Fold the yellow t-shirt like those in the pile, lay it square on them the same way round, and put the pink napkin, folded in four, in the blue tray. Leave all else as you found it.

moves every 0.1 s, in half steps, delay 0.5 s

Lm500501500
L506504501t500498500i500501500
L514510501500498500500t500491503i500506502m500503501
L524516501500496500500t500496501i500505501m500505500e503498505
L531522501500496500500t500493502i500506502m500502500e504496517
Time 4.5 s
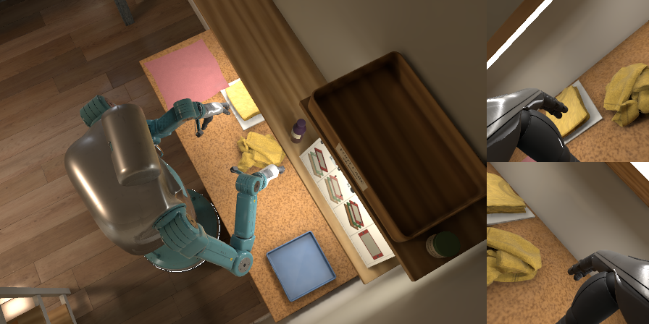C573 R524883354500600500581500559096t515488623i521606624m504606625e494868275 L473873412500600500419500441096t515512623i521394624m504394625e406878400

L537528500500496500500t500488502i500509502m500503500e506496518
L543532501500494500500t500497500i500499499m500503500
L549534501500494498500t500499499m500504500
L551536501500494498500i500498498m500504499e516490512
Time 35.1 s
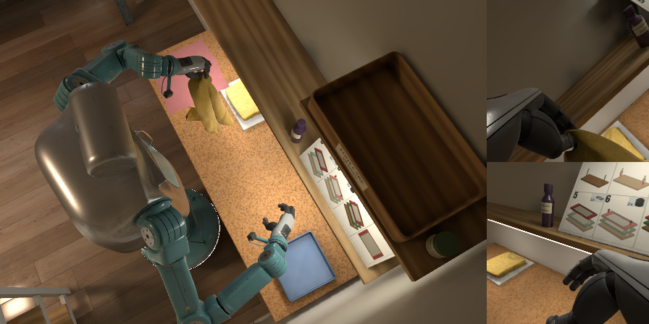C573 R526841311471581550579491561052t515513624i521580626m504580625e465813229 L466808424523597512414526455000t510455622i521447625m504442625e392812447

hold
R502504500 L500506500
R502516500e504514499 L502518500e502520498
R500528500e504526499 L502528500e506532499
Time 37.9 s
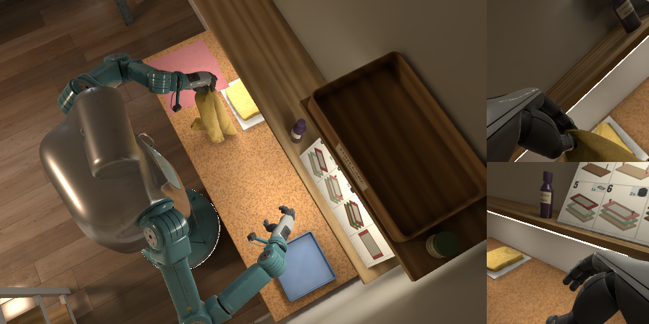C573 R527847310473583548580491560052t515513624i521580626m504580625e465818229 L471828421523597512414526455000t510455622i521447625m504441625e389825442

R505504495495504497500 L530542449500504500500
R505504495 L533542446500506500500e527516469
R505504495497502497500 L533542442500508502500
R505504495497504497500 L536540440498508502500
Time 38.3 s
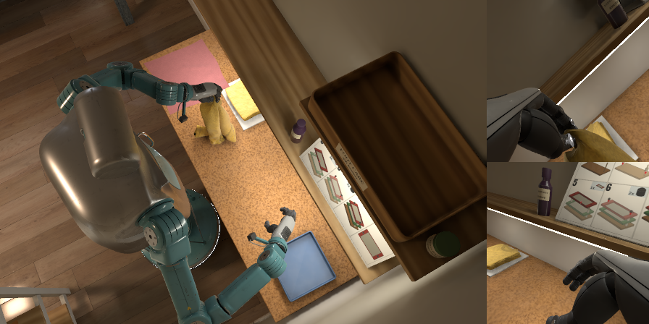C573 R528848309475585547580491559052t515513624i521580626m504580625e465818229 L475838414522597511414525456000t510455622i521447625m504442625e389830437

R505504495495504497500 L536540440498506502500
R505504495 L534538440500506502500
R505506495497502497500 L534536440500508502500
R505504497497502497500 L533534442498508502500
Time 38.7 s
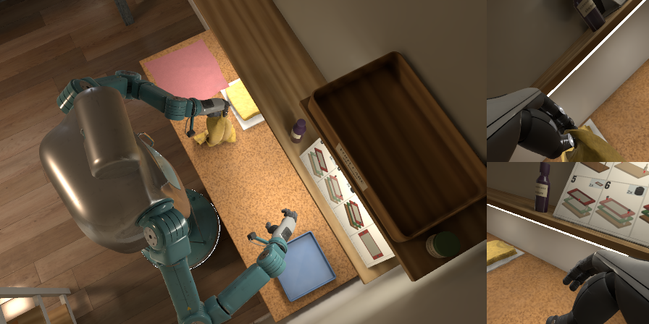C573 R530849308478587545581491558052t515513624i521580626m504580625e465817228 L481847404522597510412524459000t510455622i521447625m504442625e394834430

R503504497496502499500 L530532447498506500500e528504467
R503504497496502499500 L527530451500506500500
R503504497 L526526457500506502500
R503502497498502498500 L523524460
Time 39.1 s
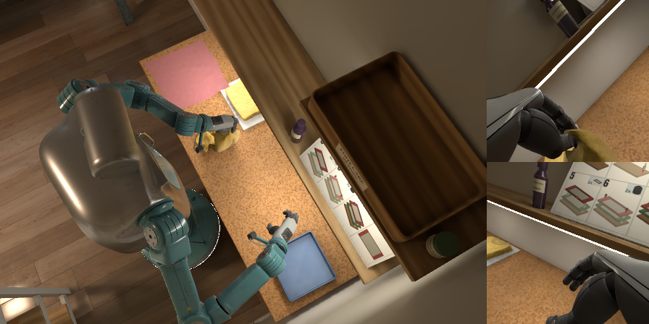C573 R531850307480588543582491556052t515513624i521580626m504580625e465817228 L489855391520598509410522463000t510455622i521447625m504442625e401838422

L518520467498504500500
R500502498 L514514474498504500500
R500500500498500500500 L507508487
hold
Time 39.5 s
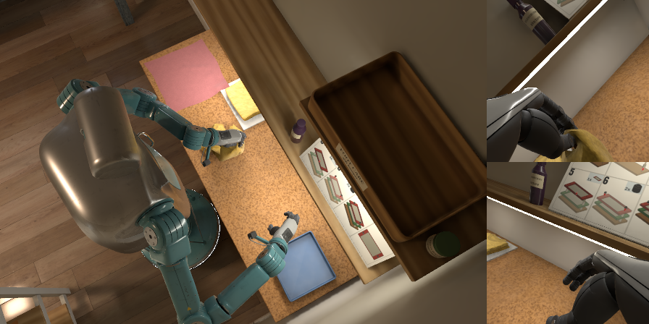C573 R532851306482590540583492555052t515513624i521580626m504580625e465817228 L495862380520598507408521467000t510455622i521447625m504442625e407839414

hold
hold
R500504500 L500504500
R500516500e497520503 L500514500e503512503
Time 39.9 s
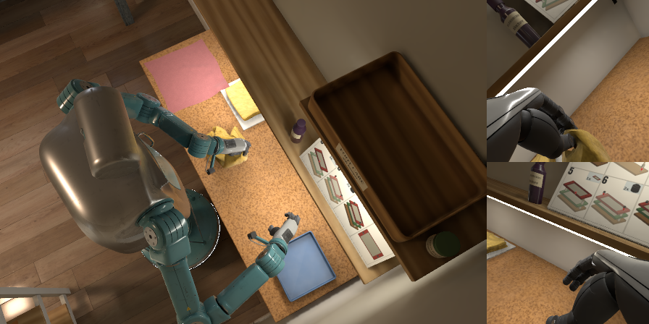C573 R532851306483590540583491554052t515513624i521580626m504580625e464817228 L499866373519598506407520469000t510455622i521447625m504442625e411839409

R500530500e497538505 L500530500e503530503
R502544500e496550507 L500544500e503544503
R502554500e496552507 L500554500e500548500
R500554500e497550505 L500552500e500548500
R500548500e497548505 L500548500e502546500
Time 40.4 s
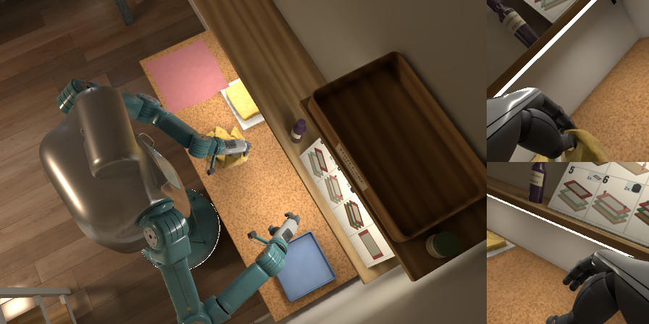C573 R532851306483590539583492554052t515513624i521580626m504580625e465817228 L499866373520598506407520470000t510455622i521447625m504442625e411839409

R500542500e497546503 L500542500e504544501
R500540500e499544504 L500542500e504544501
R500540500e499544504 L500540502e504546501
R500542500e497546503 L500542502e504546501
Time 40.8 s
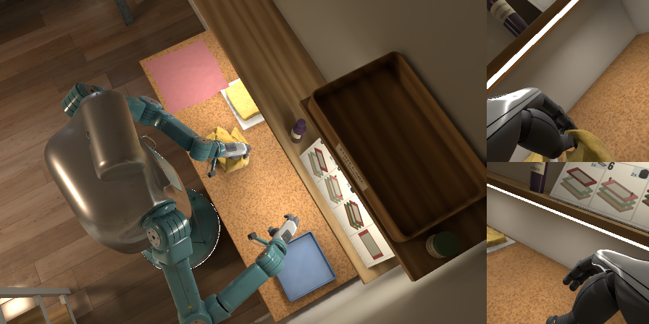C573 R532860306483590539583492554052t515513624i521580626m504580625e464826229 L499875373519598506407520470000t510455622i521447625m504442625e411847409

R500542500e497546503 L500540500e504546501
R500532500e500542502 L500530500e508544502
R500516500e500530502 L500516500e508530502
hold
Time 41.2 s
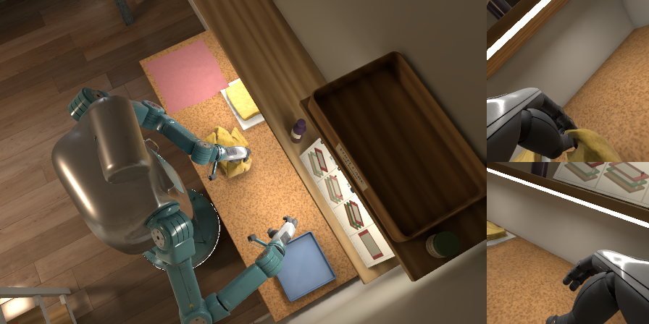C573 R532870306483590539583492554052t515513624i521580626m504580625e463836230 L499885373519598506407520470000t510455622i521447625m504442625e411857409

hold
hold
hold
hold
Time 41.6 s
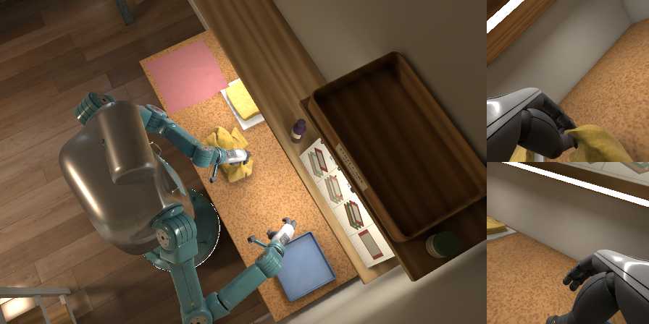C573 R532878306483590539583492554052t515513624i521580626m504580625e463846231 L499893373520598506407520470000t510455622i521447625m504442625e412867410

L506506491500502500500
L511512480500504502500
L517518471502506502500
L520522464502506502500
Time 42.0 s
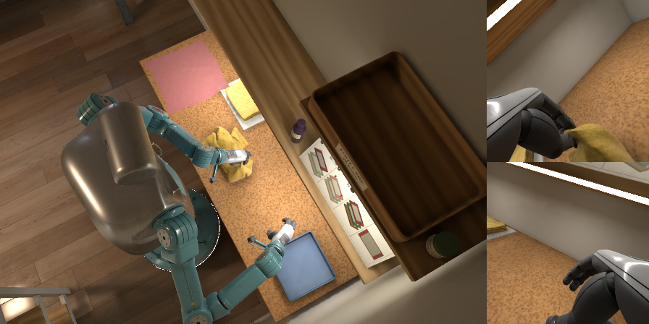C573 R532878306483590539583492554052t515513624i521580626m504580625e463847231 L499893373520598506407520470000t510455622i521447625m504442625e412868410

L522526458500508502500e526492477
L523530452497508503500e538482488
L527530451499508504500e549472492
L528532449499510504500e554468489
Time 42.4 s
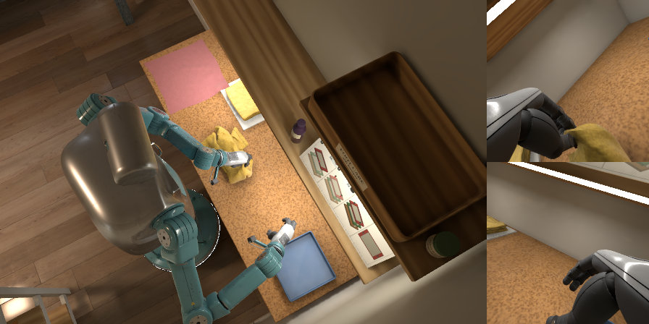C573 R532878306483590539583492554052t515513624i521580626m504580625e463847231 L500895371519598505406520471000t510455622i521447625m504442625e413868409

L528532449499510504500e550466487
L525530452499508504500e547466482
L524526456500508502500e535476473
L521524462498508502500e521486468
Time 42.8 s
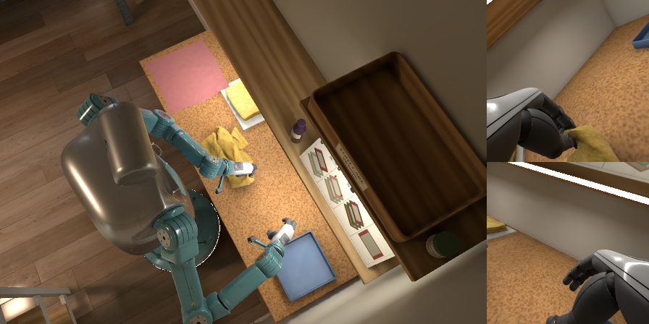C573 R532878306483590539583492554052t515513624i521580626m504580625e463847231 L505901361517598504404517476000t510455622i521447625m504442625e419866404

L517520469498506502500
L513514476500504502500
L507508485
hold
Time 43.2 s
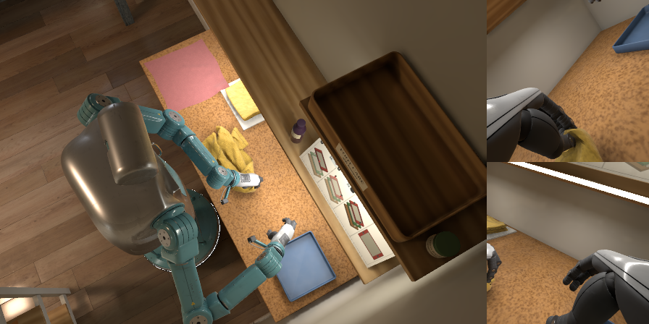C573 R532879306483590539583492554052t515513624i521580626m504580625e463847231 L511907351514599504403515482000t510455622i521447625m504442625e430859401

hold
hold
hold
hold
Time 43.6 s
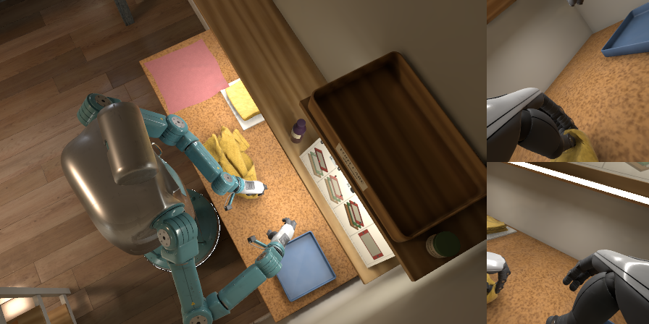C573 R532879306483590539583492554052t515513624i521580626m504580625e463847231 L514911345513599503402514486000t510455622i521447625m504442625e434857394

hold
L500502500i499518492
Lt507486495i499512495m500508497
L500504498t506503500i501499499m500500499
L501506496t506508502i502496500m500501500
L501506494t506515502i501489500m500495500
L503504495t505510502i500494500m500498500e506492501
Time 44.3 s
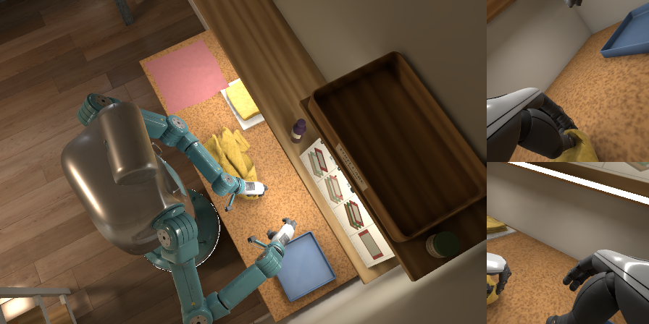C573 R532879306483590539583492554052t515513624i521580626m504580625e463847231 L514911345513599502402514486000t510455622i521447625m504442625e434857394

L503504497t503511501i500491500m500493500e511490505
Lt500503500i500498500m500498500e509490506
L502490500t499506500i500494500m500493500
L502478500t499501500i500499500m500498500
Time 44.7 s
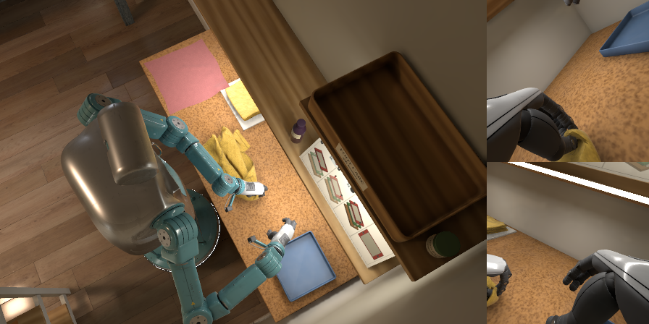C573 R532879306483590539583492554052t515513624i521580626m504580625e463847231 L515912344513599502402513486003t513461623i521443625m504442625e434857393

L504468501t499507500i500493500m500493500
L503460503t500502500i500498500m500498500
L503456503t500507500i500493500m500493500
L503460505t500502500i500498500m500498500
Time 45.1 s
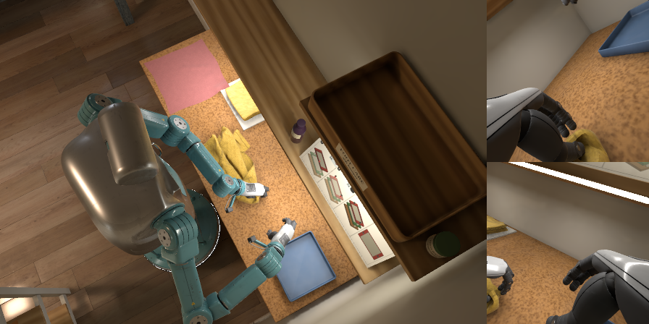C573 R532879306483590539583492554052t515513624i521580626m504580625e463847231 L515913344513599503402514486020t516471624i521435625m504436625e436855393

L501464515t500506500i500494500m500494500
L498466526500498502500t500502500i500498500m500498500e506488530
L493468539499496506500t500505500i500496500m500496500e503488540
L491466549499494506500t500502500i500499500m500498500e500488545
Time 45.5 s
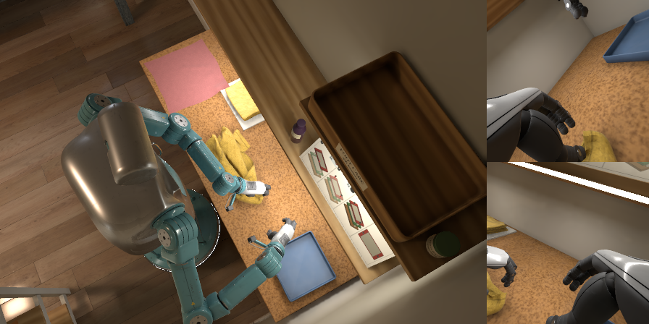C573 R532879306483590539583492554052t515513624i521580626m504580625e463847231 L516905344513599502402514486030t515476624i521430625m504431625e437854395

L487466559499492506500t500503500i500497500m500497500e502478556
L484466564499490506500t500502500e503470562
L483468566498490508500t500502500m500498500e504462566
L483470568498492508500t500502500i500498500m500498500e498466563
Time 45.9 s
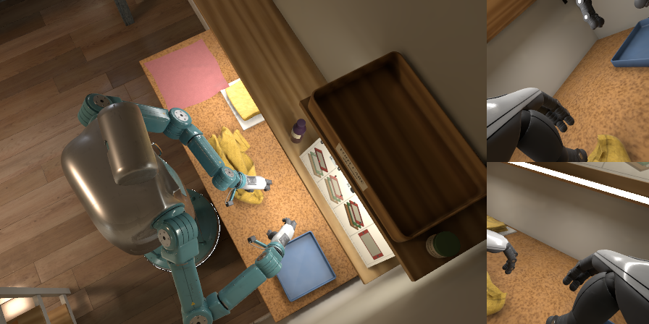C573 R532879306483590539583492554052t515513624i521580626m504580625e463847231 L516897348513599502402513485040t515480624i521426625m504426625e438852399

L483472568498492508500e490474555
L484474564498492508500t500502500i500498500m500498500e485484548
L485476558501492506500e485486540
L486478552501492506500t500502500
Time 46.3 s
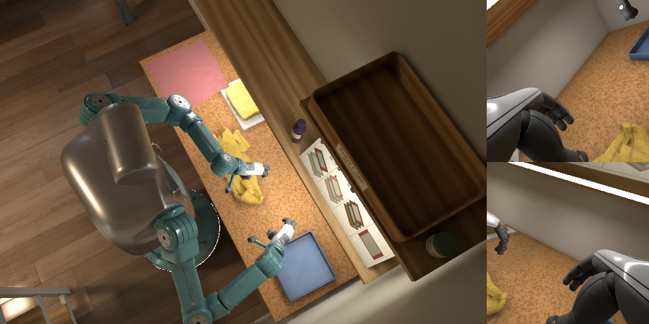C573 R532879306483590539583492554052t515513624i521580626m504580625e463847231 L512890360508600501403508479045t515483624i521423625m504423625e438848411

L489480543499494506500i500499500
L491488533499496504500
L496494518
hold
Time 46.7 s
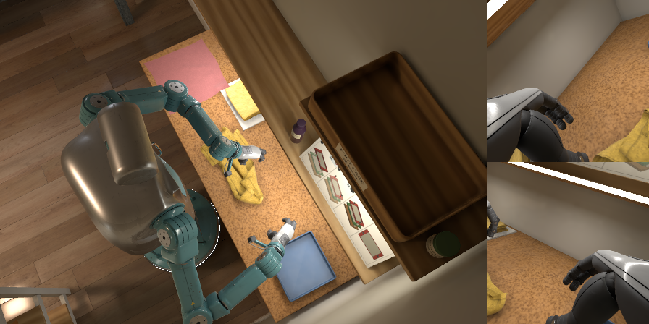C573 R532879306483590539583492554052t515513624i521580626m504580625e463847231 L508885374503600500404503473049t515485624i521421625m504421625e436842423

L500500500
hold
L500500498t500499500
L502508492500498500500i500501500m500501500
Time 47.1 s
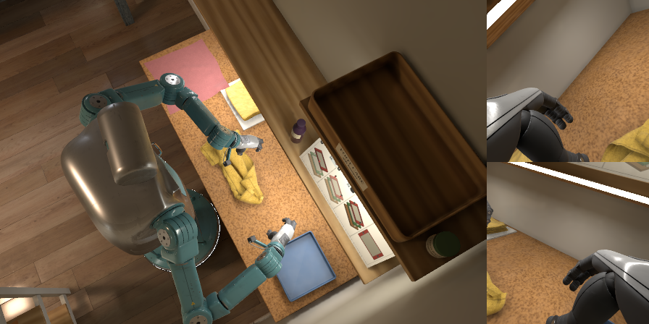C573 R532879306483590539583492554052t515513624i521580626m504580625e463847231 L506881382500600500405500470051t515486624i521420625m504420625e433840429

L502518482t500497500i500503500m500503500
L502528474500496500500t501495500m500502500
L505532466500496500500t500498500m500502500
L506538462500496500500t500497500i500502500m500502500
L505542458500496500500t501491499i499506499m500504499
L504544456500494500500t500499500i500501500m500501500
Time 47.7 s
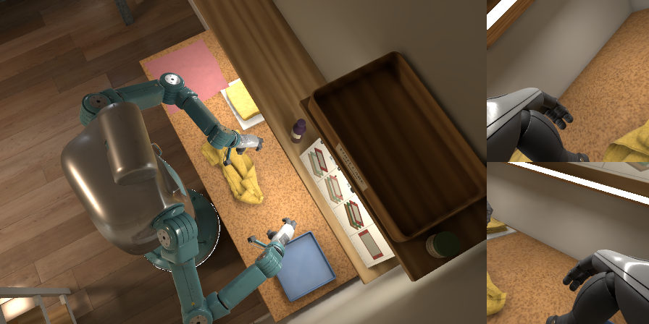C573 R532879306483590539583492554052t515513624i521580626m504580625e463847231 L506881382500600500405500469051t515486624i521420625m504420625e433840429

L504546456500494500500t500493499i500505500m500503500e511516457
L505544460t499501500i500500501
L505544466500496500500t500497500i500502500m500501500
L504540472t501490498i500507499m500504499
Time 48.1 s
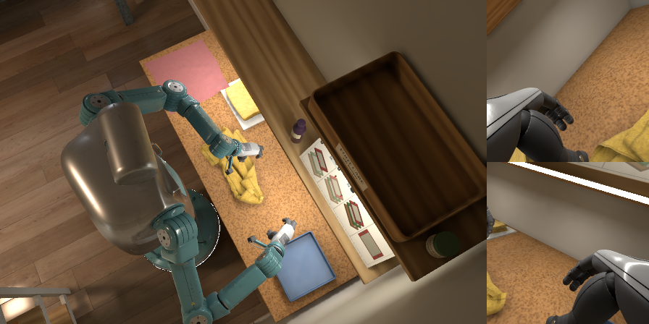C573 R532879306483590539583492554052t515513624i521580626m504580625e463847231 L507888375500600500406500467045t515483624i521423625m504423625e435844422

L501536478t500500501i500502500m500501500
L501530488500498498500t500494499i500506499m500503499
L501528496t499506501i500498500m500501500
L500526500i500498500
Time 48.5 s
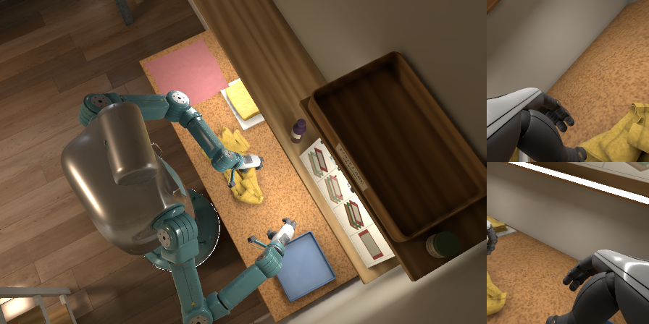C573 R532879306483590539583492554052t515513624i521580626m504580625e463847231 L508898366499600500407499463035t515477624i521427625m504426625e437848413

L500524500m500500501
L500524500
L500522500
L500520500
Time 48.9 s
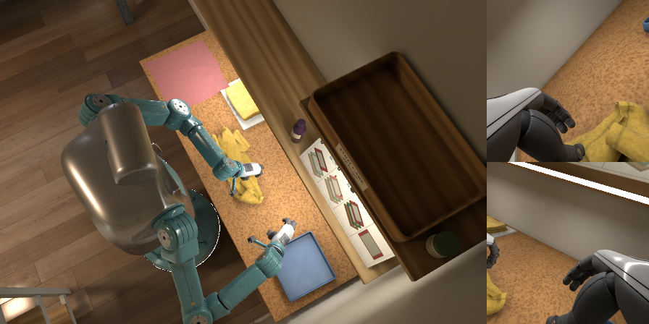C573 R532879306483590539583492554052t515513624i521580626m504580625e463847231 L509905362499600501408500461029t515474624i521431625m504428625e437850407

L500518500
L500516500
L500512500t500498500i500501500m500502500
Lt501496500
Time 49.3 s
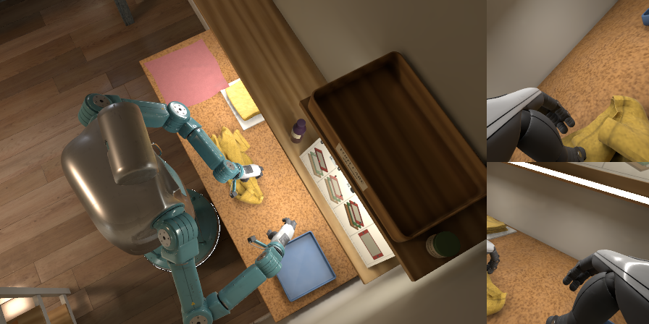C573 R532879306483590539583492554052t515513624i521580626m504580625e463847231 L509911362500600501408500461033t515477624i521429625m504429625e436852405

L502502502t501488498i500506499m500504499
L503500503t502480494i499512497m500507497
Lt502474491i499517495m500509497
L504500501t502479493i499514496m501508498
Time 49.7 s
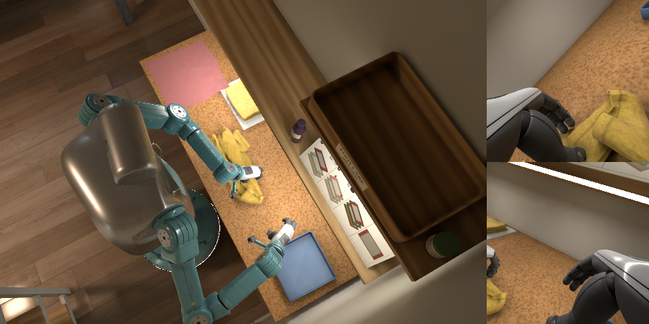C573 R532879306483590539583492554052t515513624i521580626m504580625e463847231 L509915362500600501408500461033t515477624i521429625m504429625e435853404

L504500501m501506499
L504500501t501489496i500509497m500505499
Lt501488495i500511497m500505499
L503500503i500512496m500505499
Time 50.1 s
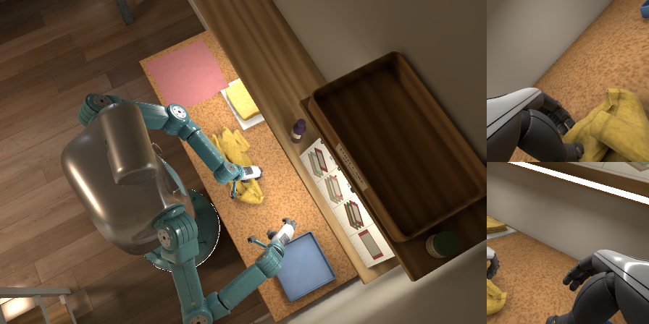C573 R532879306483590539583492554052t515513624i521580626m504580625e463847231 L509916362500600501408500461018t516467623i521435624m504433624e435854404

L503500503t501488495i500513496m500505499e505492503
Lt501486494i500514495m500506498
L502500500
L504500501t501484493i499514495
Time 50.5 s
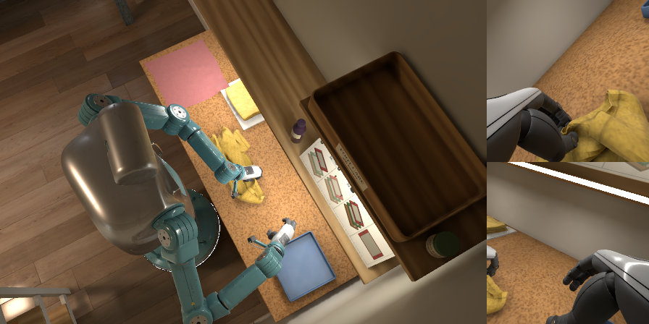C573 R532879306483590539583492554052t515513624i521580626m504580625e463847231 L510915362500600501408500461000t517456620i520441623m505440623e436853404

L503500503i498514495m500505498
L503500503
Lt501483492i499515494m500506498
L502500500
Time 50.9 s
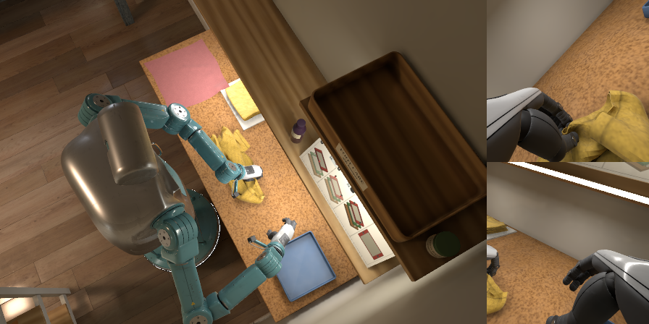C573 R532879306483590539583492554052t515513624i521580626m504580625e463847231 L510915363500600501408500461000t517456620i521441624m504443623e436852404

Li500516494m501506498
Lt502482492
hold
Lm500505498
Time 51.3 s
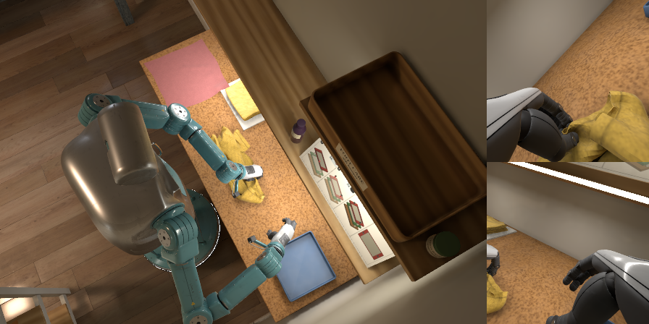C573 R532879306483590539583492554052t515513624i521580626m504580625e463847231 L511916363500600501408500461000t516456621i520442624m504444623e437852404

Lt502482492i497515494m500506498
hold
Li497516493
Lt503481491i499517493m501507497
Li499517493
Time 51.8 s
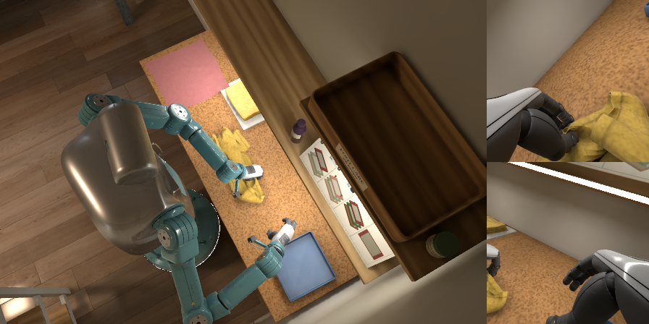C573 R532879306483590539583492554052t515513624i521580626m504580625e463847231 L511916363500600501408500461000t516455621i523443624m504445623e437852404

L500498500
L502492500
L503484503
L503474505t503480491
L505468505
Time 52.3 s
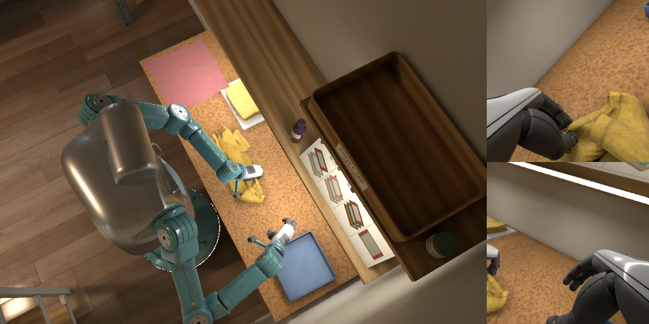C573 R532879306483590539583492554052t515513624i521580626m504580625e463847231 L511916363500600501408500461000t515455621i521443625m504446624e437852404

L505464505
L507462506
L507462506i499518492
L505464505
